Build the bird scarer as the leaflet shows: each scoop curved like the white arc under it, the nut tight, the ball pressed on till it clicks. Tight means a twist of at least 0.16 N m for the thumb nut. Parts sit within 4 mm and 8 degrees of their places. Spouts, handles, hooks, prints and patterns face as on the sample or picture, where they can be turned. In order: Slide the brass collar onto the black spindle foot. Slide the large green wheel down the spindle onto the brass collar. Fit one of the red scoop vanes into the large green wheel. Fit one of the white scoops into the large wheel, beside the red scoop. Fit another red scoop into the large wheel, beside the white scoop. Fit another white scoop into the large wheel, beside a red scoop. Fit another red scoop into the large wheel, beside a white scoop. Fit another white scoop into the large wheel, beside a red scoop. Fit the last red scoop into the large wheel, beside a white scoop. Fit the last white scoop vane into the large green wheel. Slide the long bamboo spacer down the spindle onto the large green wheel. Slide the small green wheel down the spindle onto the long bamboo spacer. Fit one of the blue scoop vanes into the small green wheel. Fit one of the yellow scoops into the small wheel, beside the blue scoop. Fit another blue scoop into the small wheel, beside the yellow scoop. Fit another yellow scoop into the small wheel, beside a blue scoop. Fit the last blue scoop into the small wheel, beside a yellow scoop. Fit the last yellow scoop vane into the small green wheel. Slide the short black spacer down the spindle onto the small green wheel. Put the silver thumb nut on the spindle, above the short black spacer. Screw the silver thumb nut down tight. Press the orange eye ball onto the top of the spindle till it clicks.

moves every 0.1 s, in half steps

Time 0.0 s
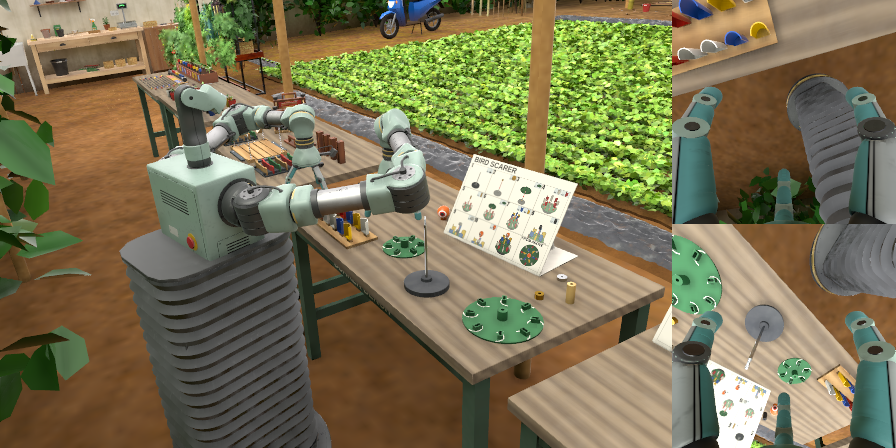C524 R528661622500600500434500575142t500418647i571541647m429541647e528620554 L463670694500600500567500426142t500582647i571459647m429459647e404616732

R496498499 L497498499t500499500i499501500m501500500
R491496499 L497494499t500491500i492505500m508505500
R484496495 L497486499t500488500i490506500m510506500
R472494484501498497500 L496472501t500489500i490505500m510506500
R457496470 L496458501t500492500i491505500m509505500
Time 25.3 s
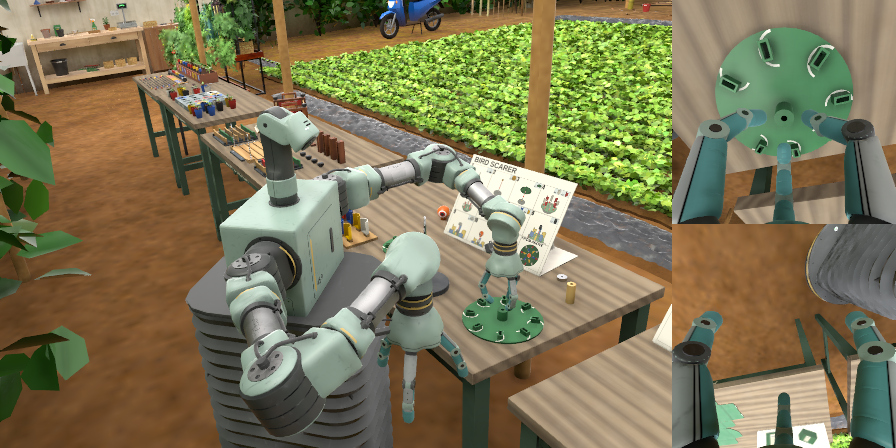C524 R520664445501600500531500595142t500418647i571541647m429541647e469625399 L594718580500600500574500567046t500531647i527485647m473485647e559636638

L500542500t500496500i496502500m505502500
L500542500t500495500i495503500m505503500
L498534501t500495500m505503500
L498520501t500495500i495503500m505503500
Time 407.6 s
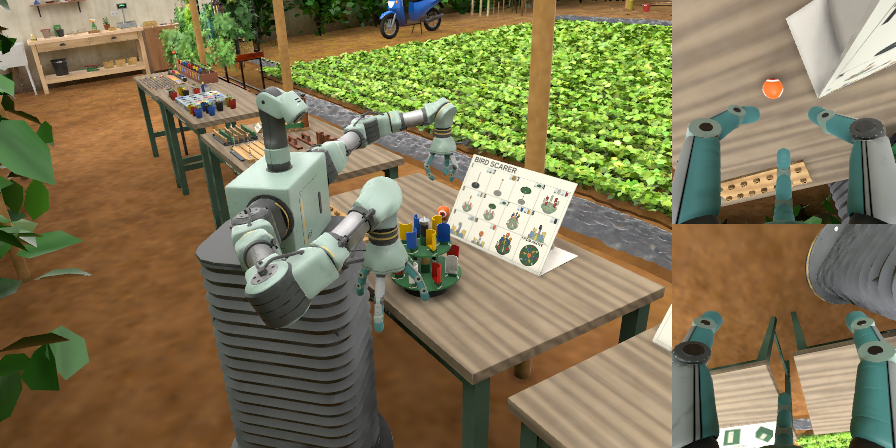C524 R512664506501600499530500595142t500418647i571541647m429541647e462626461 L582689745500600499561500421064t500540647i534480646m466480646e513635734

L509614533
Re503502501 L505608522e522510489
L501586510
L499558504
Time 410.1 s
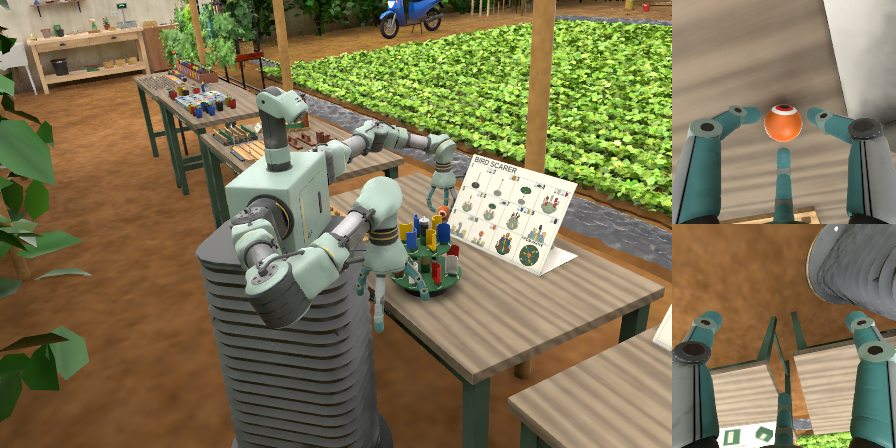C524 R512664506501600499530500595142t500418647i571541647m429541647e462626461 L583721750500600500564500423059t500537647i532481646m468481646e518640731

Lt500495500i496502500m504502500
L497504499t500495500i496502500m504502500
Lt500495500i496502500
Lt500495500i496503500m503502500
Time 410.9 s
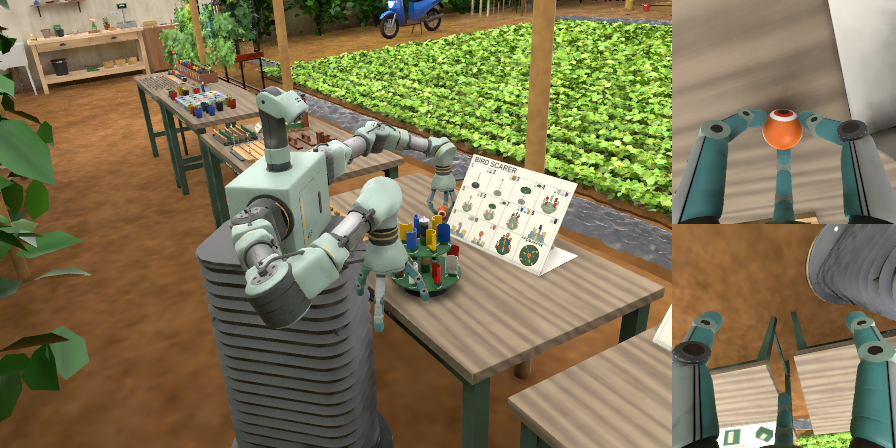C524 R512664506501600499530500595142t500418647i571541647m429541647e462626461 L583723750500600500564500423043t500527647i526484647m474485647e519641731

Lt500476488i470518483m529517484
L497494499t500462477i456526464m542525466
L497486499t500460473i454527458m545526459
L495472497t500461474i455527459m545525461
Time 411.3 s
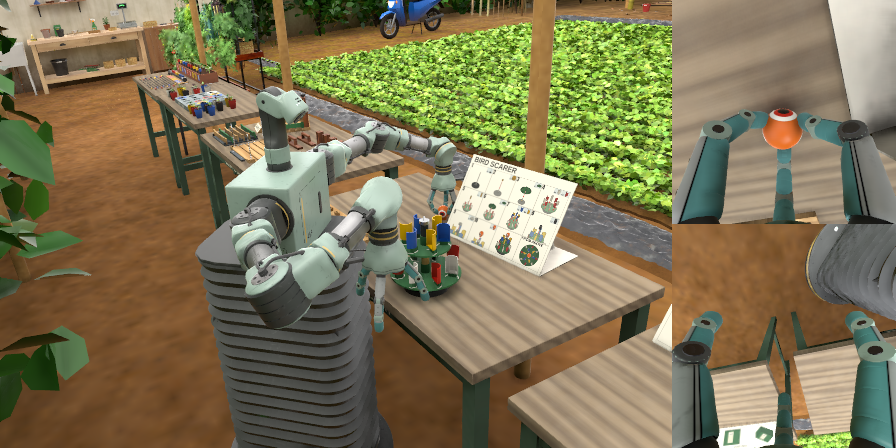C524 R512664506501600499530500595142t500418647i571541647m429541647e462626461 L583723750500600500564500423037t500524645i523486646m476487645e519641731

L487450494
L473430488
L452416476500498500500t500463475
L427414465500496500500
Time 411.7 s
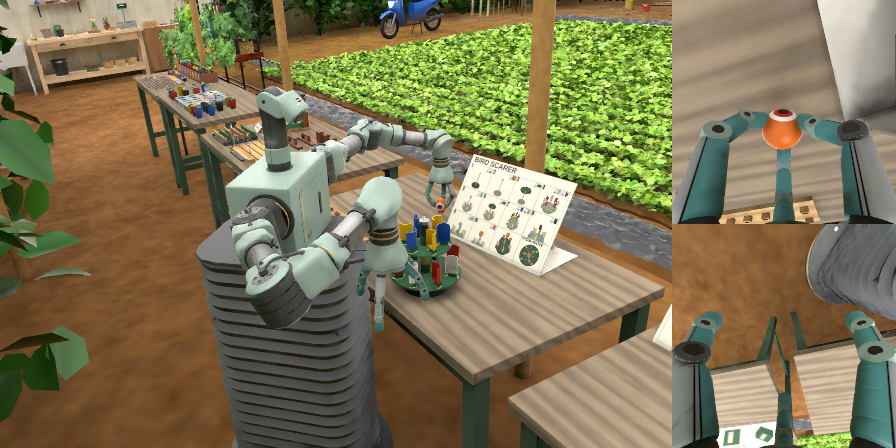C524 R512664506500600499530500595142t500418647i571541647m429541647e462626461 L580714748500600500564500423036t500524645i523486646m477486645e512639735

L407422455500494500500
L395432448500494500500e389526534
L393444442
L399452436498496501500
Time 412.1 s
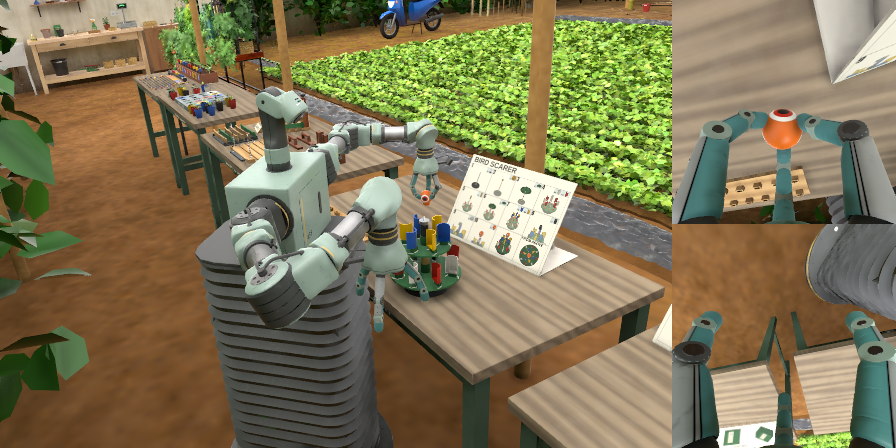C524 R512664506501600499530500595142t500418647i571541647m429541647e462626461 L564702740501600500566500425036t500524645i523486646m477486645e493642741

L410452424499496503500
L418448411499494503500e447508507
L432444396e472504503
L444442388500494500500e494502500
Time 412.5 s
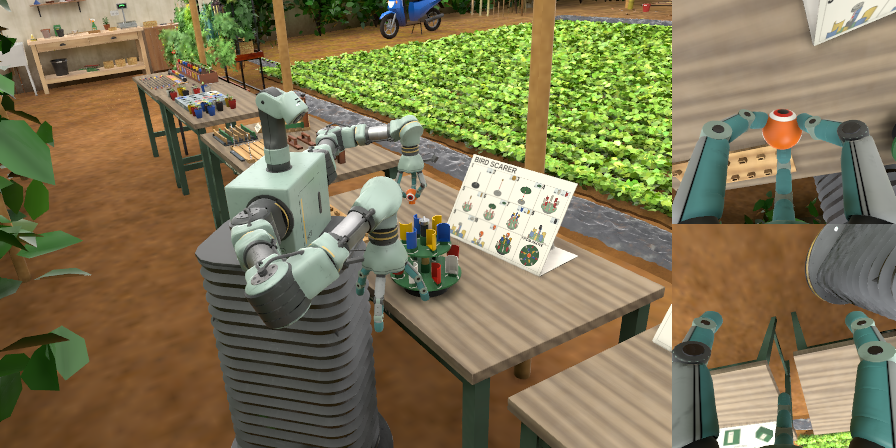C524 R512664506501600499530500595142t500418647i571541647m429541647e462626461 L550694726501600500568500427036t500524645i523486646m477486645e481644743

L459440381e518494498
L468440376499494503500e541490497
L477440373e563484494
L484440373499494503500
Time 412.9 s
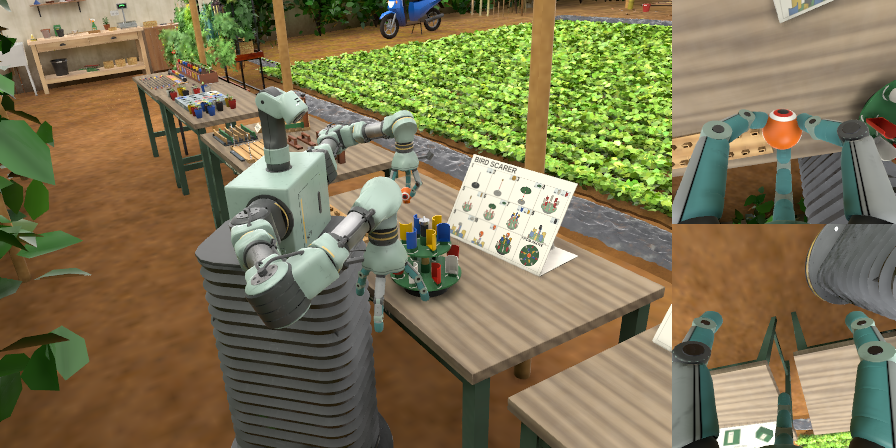C524 R512664506501600499530500595142t500418647i571541647m429541647e463626461 L544684706501600500571500429036t500524645i523486646m477486645e486643742

L490440373
L494440373498494501500
L498442372
L501442374498494501500
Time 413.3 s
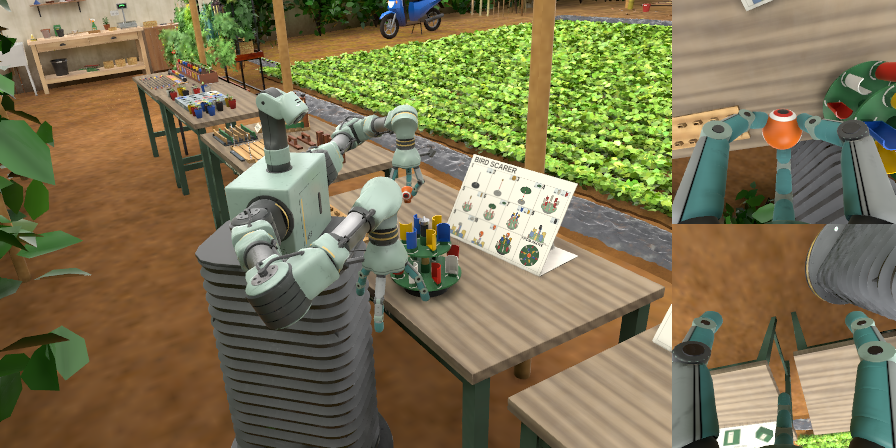C524 R512664506500600499530500595142t500418647i571541647m429541647e463626461 L543674685501600500573500431036t500524645i523486646m477486645e503637738

L505442372t500463476i455528458m545525460e622434441
L507442374500494500500e622430429
L511444372e618426417
L511444374498494501500e612432404
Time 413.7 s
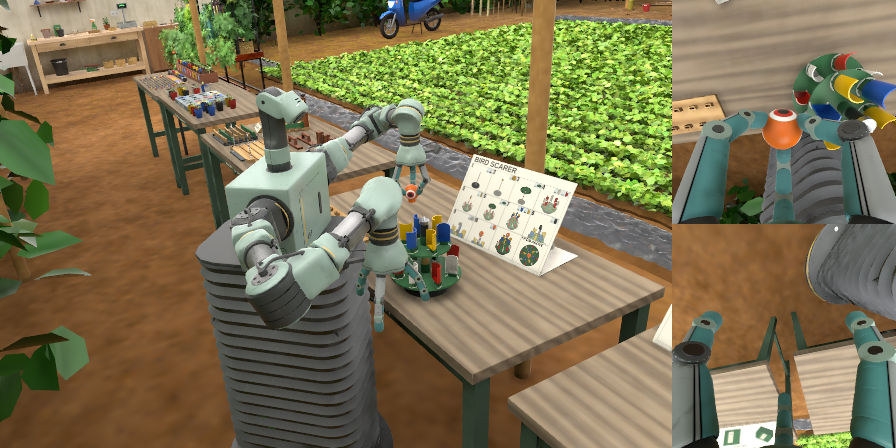C524 R512664506500600499530500595142t500418647i571541647m429541647e462626461 L545665663501600501574500433036t500524645i524486646m477486645e523625727

L515446373498494501500e607442398
L517448377498494501500e597448392
L514458388
L511468406498496501500
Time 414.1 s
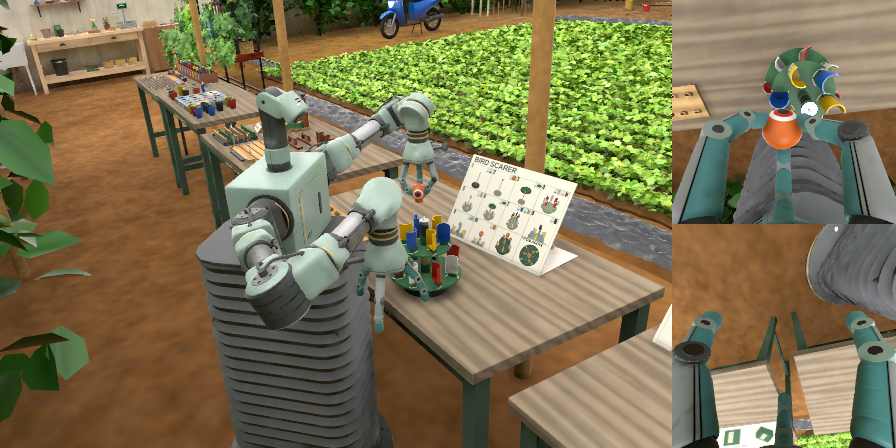C524 R512664506501600499530500595142t500418647i571541647m429541647e462626461 L548657642500600501576500436036t500524645i524486646m477486645e540616709

L508484434
L503496459
hold
hold
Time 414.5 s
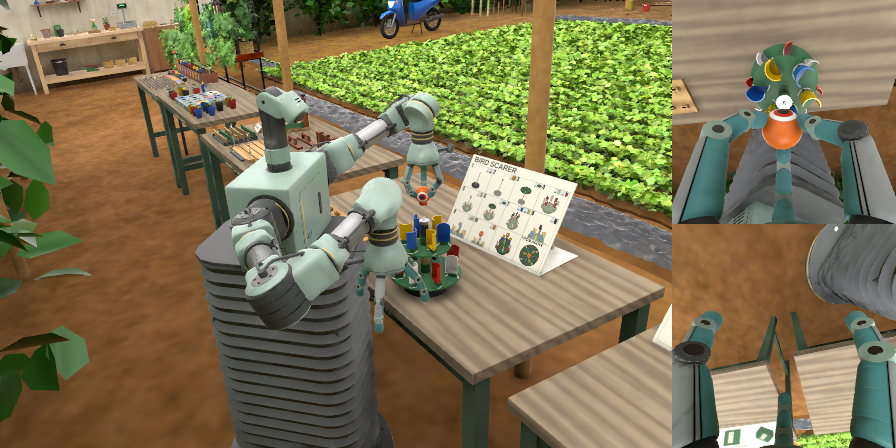C524 R512664506501600500530500595142t500418647i571541647m429541647e462626461 L549655633500600500577500437036t500524645i524486646m477486645e546614701

L498498501
hold
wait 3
Lt500464477m545524460
hold
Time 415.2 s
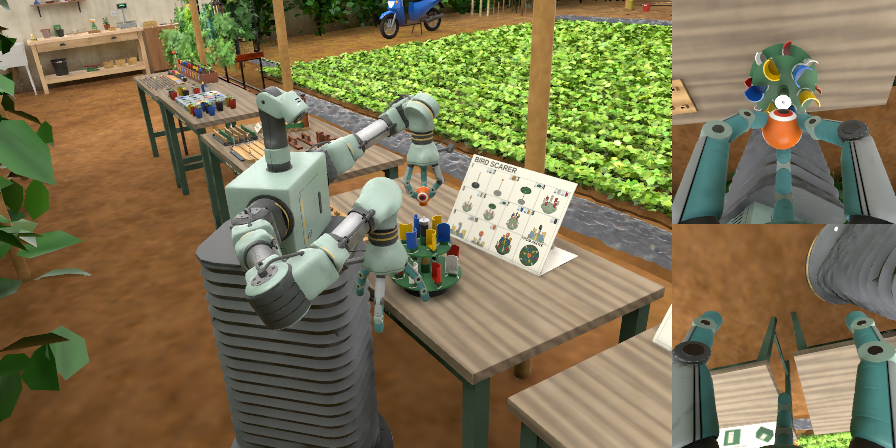C524 R512664506501600500530500595142t500418647i571541647m429541647e462626461 L549655633500600500577500436036t500524645i524486646m477486645e546614701

L499500504
hold
hold
hold
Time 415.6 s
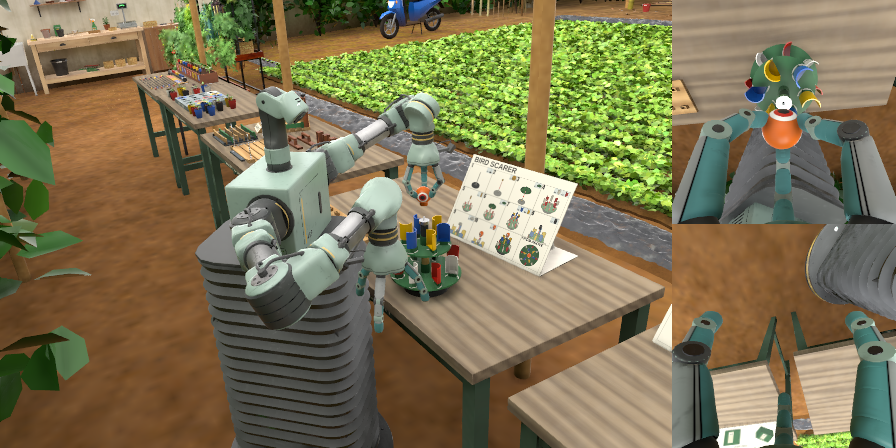C524 R512664506501600500530500595142t500418647i571541647m429541647e462626461 L549656633500600500577500436036t500524645i524486646m478486645e546614701

hold
L498506501502500499500
L497514499
L497528499504500499500
L499536498
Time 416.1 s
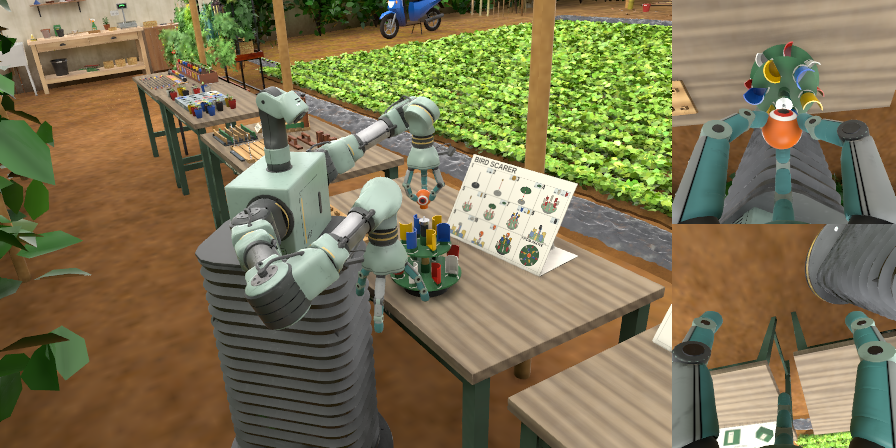C524 R512664506501600500530500595142t500418647i571541647m429541647e462626461 L549659633500600501577501436036t500524645i524486646m478486645e547615701

L499536498
L498530501
L496522501
L498518501
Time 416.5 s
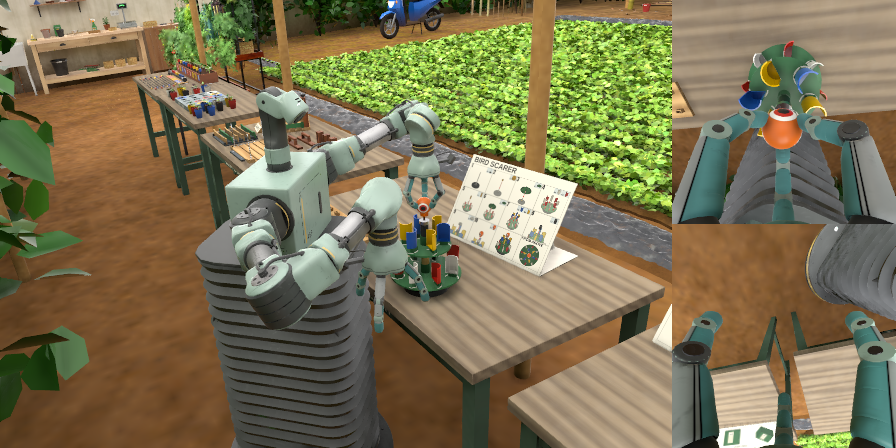C524 R512664506501600500530500595142t500418647i571541647m429541647e462626461 L549664633500600502577501437036t500524645i524486646m478486645e548618701

L498514501t500464478i454527457m544525460
L498512501
hold
hold
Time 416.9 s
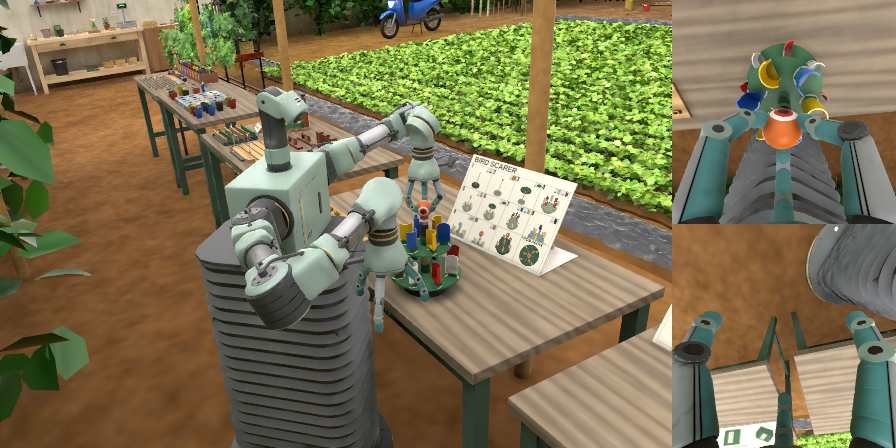C524 R512664506501600500530500595142t500418647i571541647m429541647e462626461 L549666633500600502577501437036t500524645i524486646m477486645e548619701

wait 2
L498504501
L498510501
L498516501
L499518503
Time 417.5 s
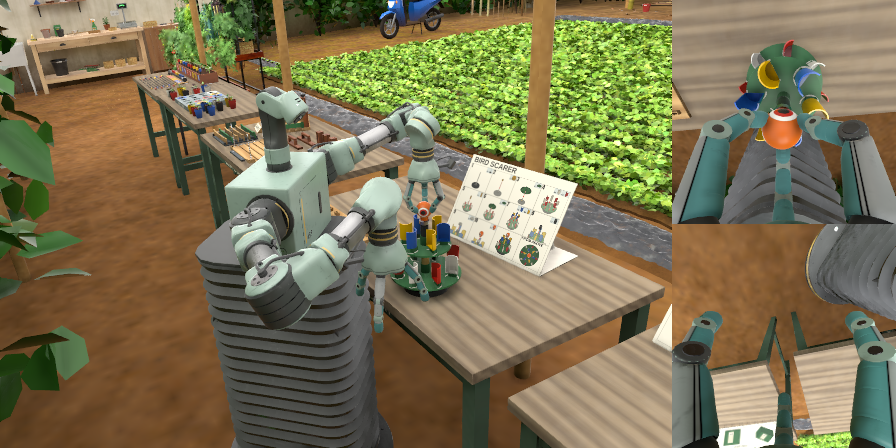C524 R512664506501600500530500595142t500418647i571541647m429541647e462626461 L549667633500600501577501437036t500524645i524486646m478486645e548620701

L499522503
L499526503t500462475i454526460m543526462
L499526503
hold
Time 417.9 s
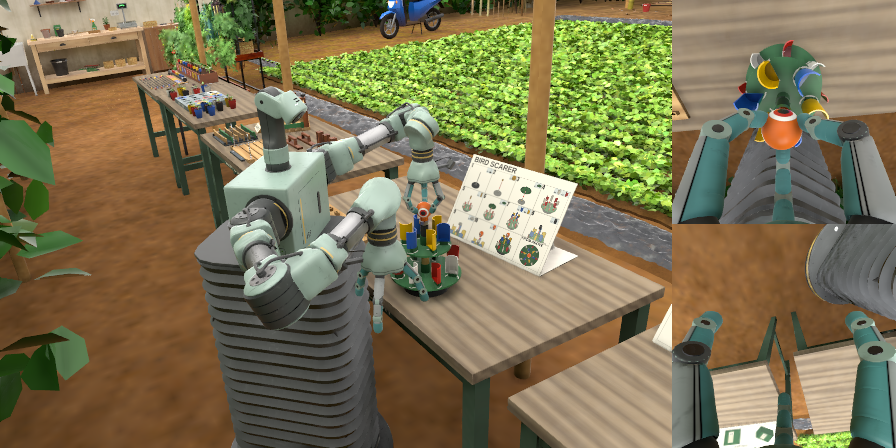C524 R512664506501600500530500595142t500418647i571541647m429541647e462626461 L549668632501600501577500437037t500524645i524486645m478486644e548620701

hold
L499518503
L499512503
L499504503
L499498503t500470483i462522473m535522475
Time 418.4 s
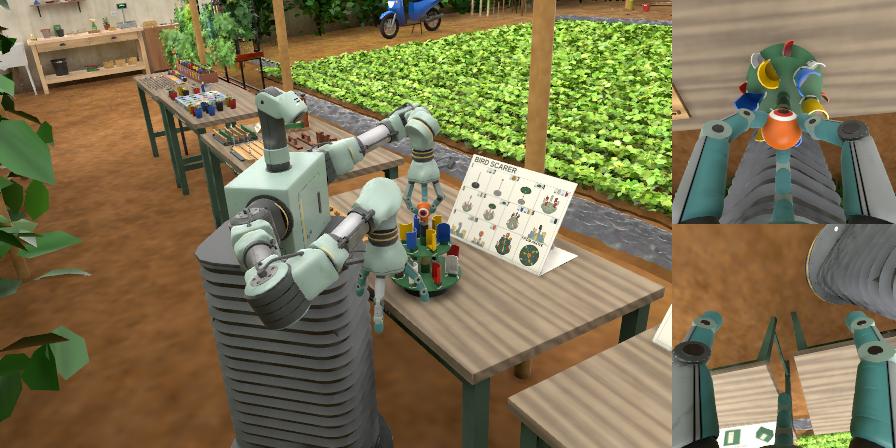C524 R512664506501600500530500595142t500418647i571541647m429541647e462626461 L549667632500600502577501437036t500524645i524486646m478486645e548620701

L499498503t500489496i485509494m514508494
Lt500501500i501500500m500499500
Lt500502500i502499500m499499500
Lt500503500i502499500m498499500
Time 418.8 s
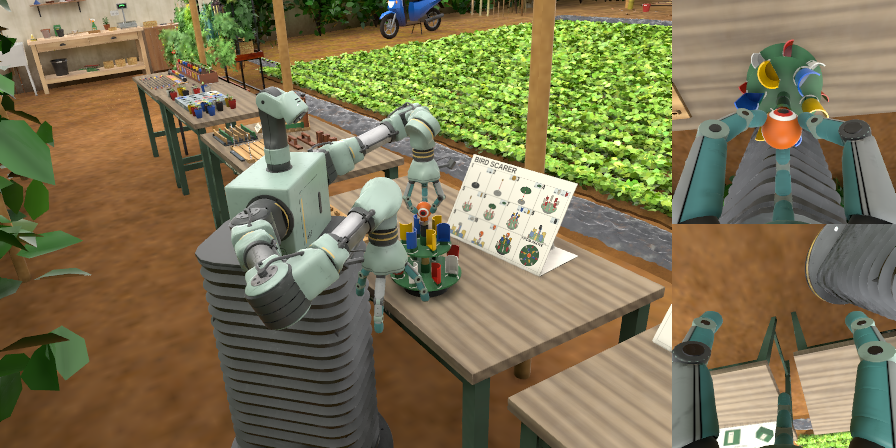C524 R512664506501600500530500595142t500418647i571541647m429541647e462626461 L549667632500600502577501436042t500527645i527485646m475484645e548620701

Lt500503500i503499500m498499500
Lt500509500i506497500m493497500
Lt500509501m492497501
Lm494498501
Li501499500m498499501
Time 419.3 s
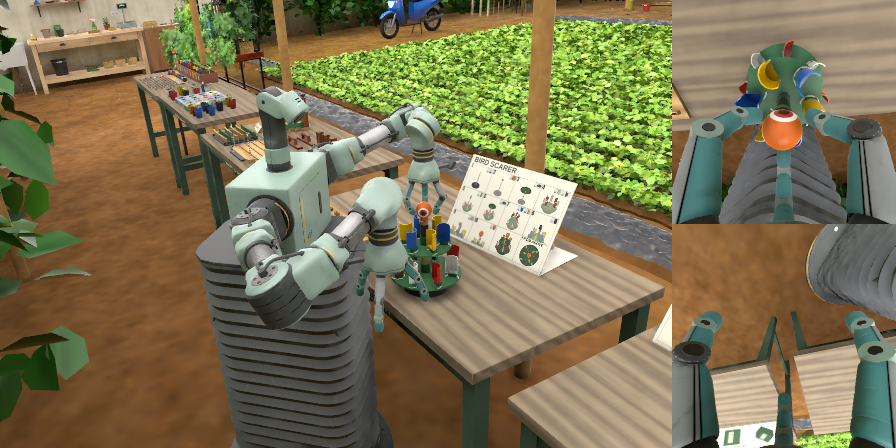C524 R512664506501600500530500595142t500418647i571541647m429541647e462626461 L549667633500600502577501437057t500536646i532482646m468481646e548620701

L498496501
L498488501
L498478501
L498456501
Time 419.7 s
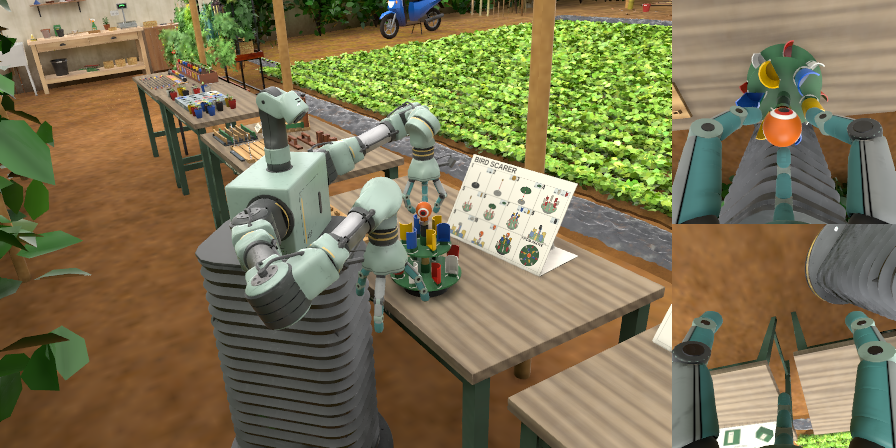C524 R512664506501600500530500595142t500418647i571541647m429541647e462626461 L549665633500600502577501437058t500536646i532481646m468481647e548619701

L498436501
L498412501
L498398501
L496398501
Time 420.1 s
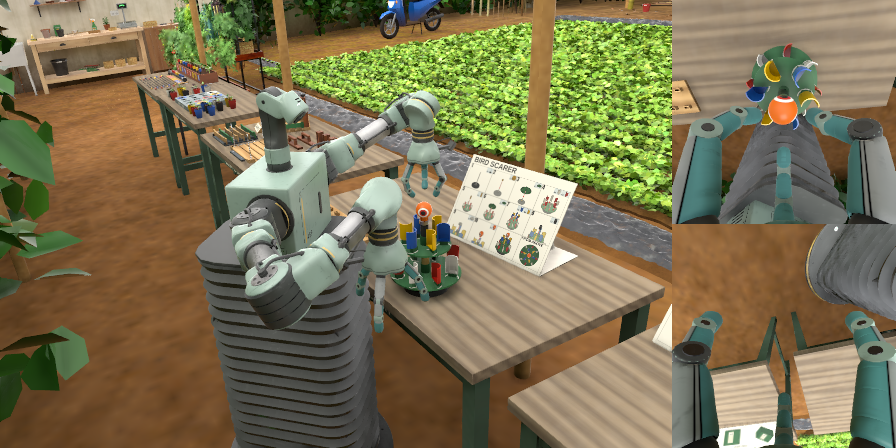C524 R512664506501600500530500595142t500418647i571541647m429541647e462626461 L550651633500600501577500437058t500536646i532481646m468481647e547612700

L496410501
L496434501
L498456501
L498476501
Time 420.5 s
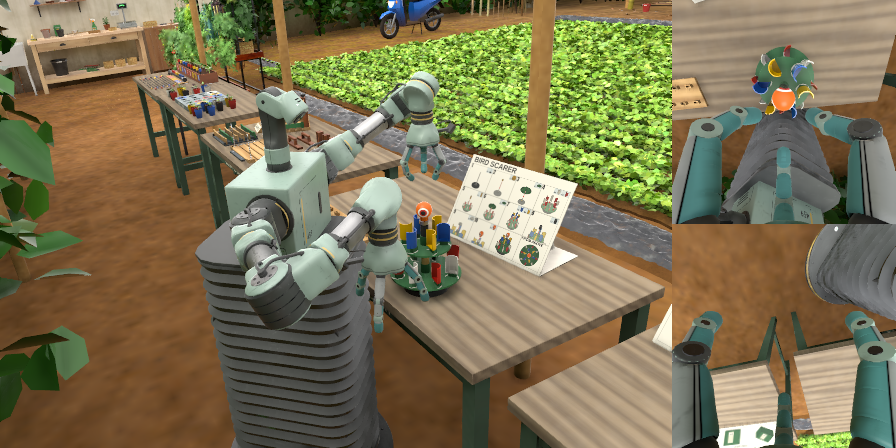C524 R512664506501600500530500595142t500418647i571541647m429541647e462626461 L549640632500600501577501437058t500536646i532481646m468481647e544604698

hold
hold
hold
hold
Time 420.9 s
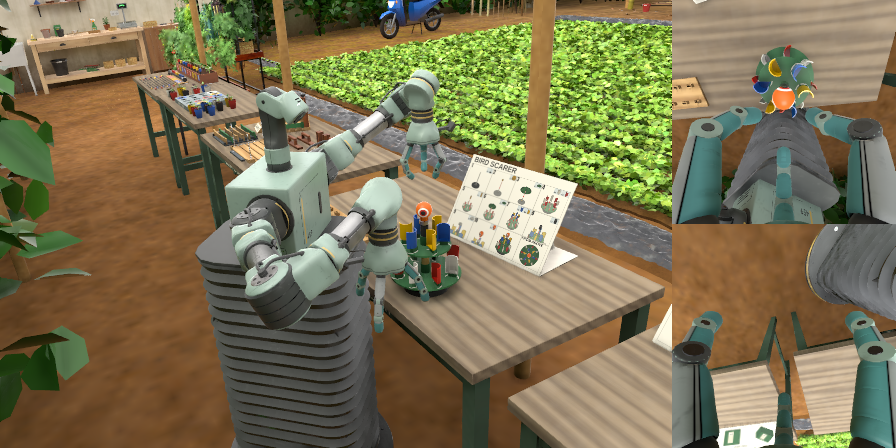C524 R512664506501600500530500595142t500418647i571541647m429541647e462626461 L549640632500600502577501437058t500536646i532481646m468481647e544603698

hold
hold
hold
hold
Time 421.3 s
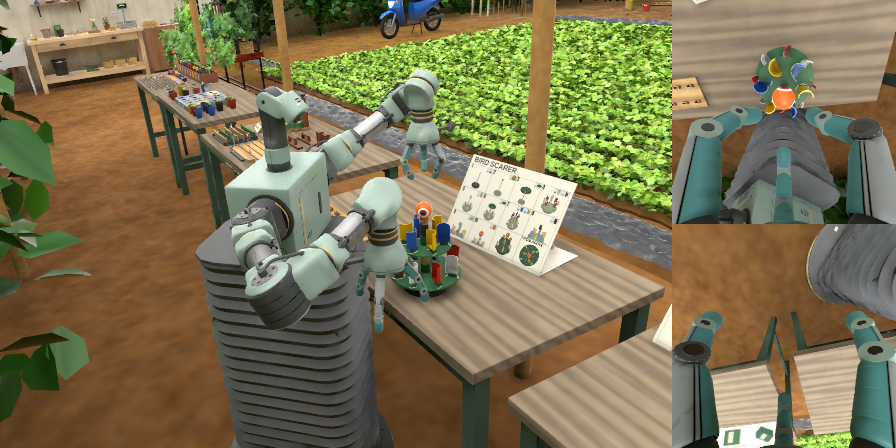C524 R512664506501600500530500595142t500418647i571541647m429541647e462626461 L549640632500600502577501437058t500536646i532481646m468481647e544603698

done
